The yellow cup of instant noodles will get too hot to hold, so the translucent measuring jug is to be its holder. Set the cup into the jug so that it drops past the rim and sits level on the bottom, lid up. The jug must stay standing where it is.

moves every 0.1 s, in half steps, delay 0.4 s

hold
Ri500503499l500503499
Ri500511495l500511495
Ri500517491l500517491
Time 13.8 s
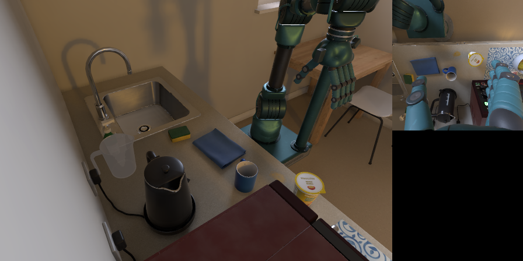C540 R591588402500600500554500416126t500424645i535574647m512574647r488574647l465574647

Ri500521487l500521487
Ri500517489l500517489
Ri500512492l500512492
Ri500508494l500508494
hold
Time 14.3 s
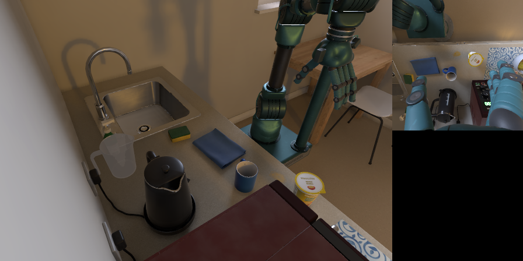C540 R591588402500600500554500416126t500424645i535586641m512574647r488574647l465586641

hold
R501508496498506499500t500504500m500496500r500496500
R500520486496514499500t500507500m500493500r500493500
R501530477493522500500t500510500m500490500r500490500
R501536472491530499500t500504501i500499500m500497501r500497501l500499500
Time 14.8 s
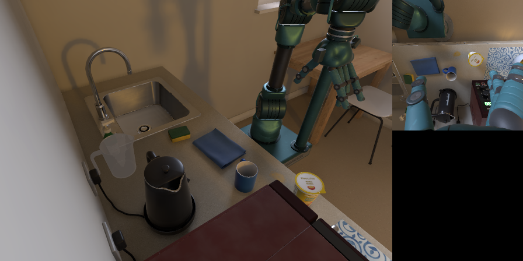C540 R591588402500600500553500416126t500424644i535602630m512574647r488574647l465602630

R503536473489536498500t500516504i500497502m500488503r500488503l500497502
R501534477489536498500t500499499i500501499m500499499r500499499l500501499
R503532478488536497500t500501499
R501532479488536497500t500498498m500503498r500503498
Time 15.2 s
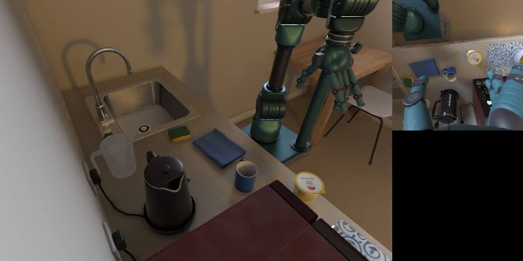C540 R591592400500600497546498411118t500430645i535602629m512566647r488566647l465602629

R500530481487536494500t500511501i500497502m500492501r500492501l500497502
R500528481487536494500t500499499i500499500m500501500r500501500l500499500
R502528482487536494500t500499499m500502500r500502500
R503528485488536492500
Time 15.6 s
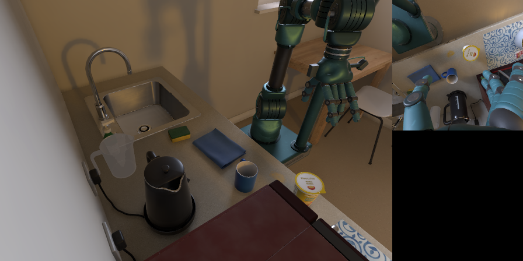C540 R592599394500599490521490403108t500435646i535602629m512561647r488561647l465602629

R502526487489536491500i500501500m500502499r500502499l500501500
R500526486489536491500t500499499i500501500l500501500
R501528484488536490500
R502528487488534490500
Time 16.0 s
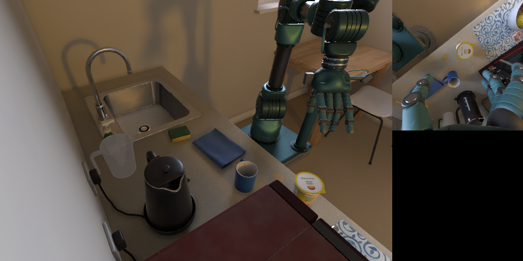C540 R592605390500598481494481402106t500437646i535601630m512561647r488561647l465601630

R500526488489534488500
R500526486489534488500
R500528486490534486500
R502528487490532486500
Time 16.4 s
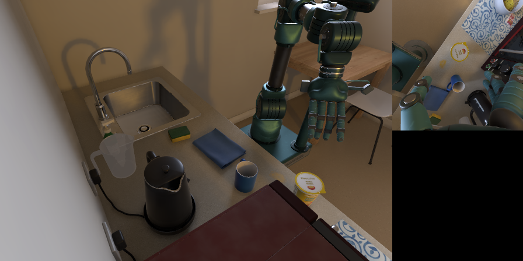C540 R592611387500596474467475409110t500435645i535603629m512563647r488563647l465603629

R500528488489532483500
R500528488489532483500
R500530488490532482500
R500532488490532482500
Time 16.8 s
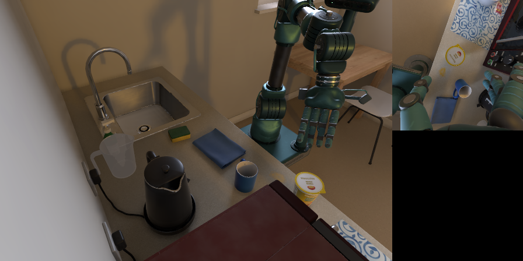C540 R592617384501594466443473422110t500435644i535603629m512563646r488563646l465603629

R500532488490532479500
R502532489490532479500
R500534488493530478500
R499538490493530478500
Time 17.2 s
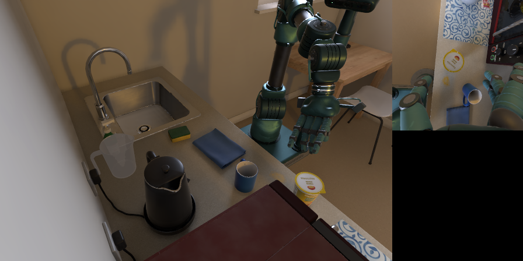C540 R593623381504591459424476440110t500435644i535603629m512563646r488563646l465603629

R500542488491530477500
R500544488492528476500
R500550488494526480500
R499560490495522482500
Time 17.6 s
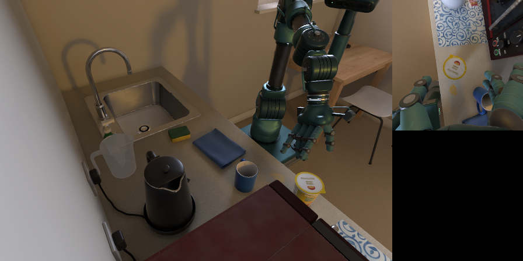C540 R593630378507587452409486461110t500435644i535603629m512563646r488563646l465603629

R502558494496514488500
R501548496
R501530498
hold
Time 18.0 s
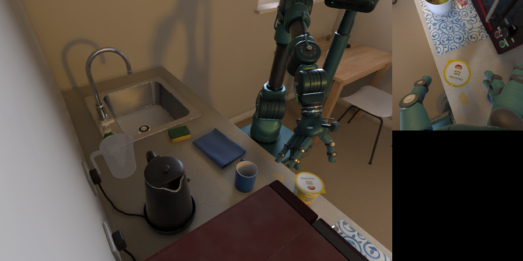C540 R593639375510583446402500481110t500435644i535603629m512563646r488563646l465603629

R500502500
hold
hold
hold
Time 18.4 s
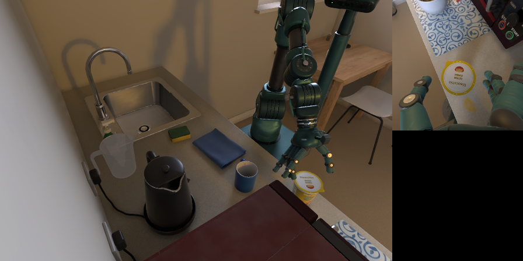C540 R593649374511582443401505487110t500435644i535603629m512563646r488563646l465603629

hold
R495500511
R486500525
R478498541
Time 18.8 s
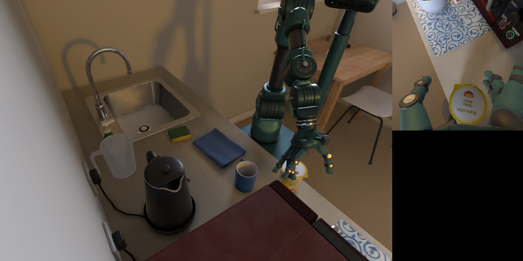C540 R593649374511582443401505487110t500435644i535603629m512563646r488563646l465603629

R472496554
R470498561
R470498561
R476498549
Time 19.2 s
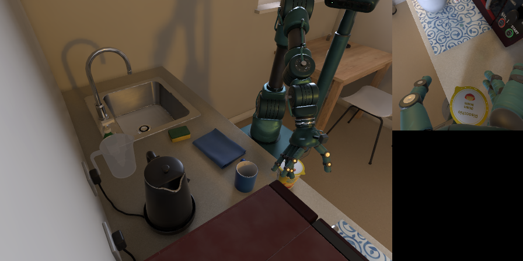C540 R592649377511582444401505487110t500435644i535603629m512563646r488563646l465603629

R484498532502500501500
R492500516
R497500505
hold
